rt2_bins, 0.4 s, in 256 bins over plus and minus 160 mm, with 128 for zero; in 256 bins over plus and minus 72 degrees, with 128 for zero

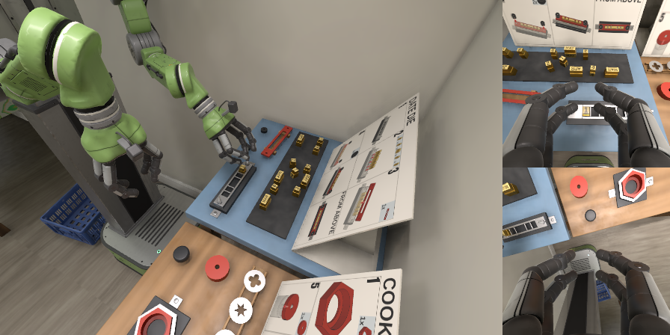R 425 -211 192, 4 3 -100, -24 -97 -4, 30, tips 18 -23 147, 18 22 146, -18 22 146, -18 -23 147. L 534 46 100, 72 0 -69, 0 -100 0, 24, tips 18 20 147, 18 -20 147, -18 -21 147, -18 20 147. Base. Camera 767 -396 566, -30 62 -72, 89 45 2

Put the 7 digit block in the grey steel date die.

0 125 131 130 128 128 128 195 128 128 128 128 128 128 128 128 128 128 128 128 125 131 129 128 128 128 207 128 128 128 128 128 128 128 128 128 128 128 128 142 107 128
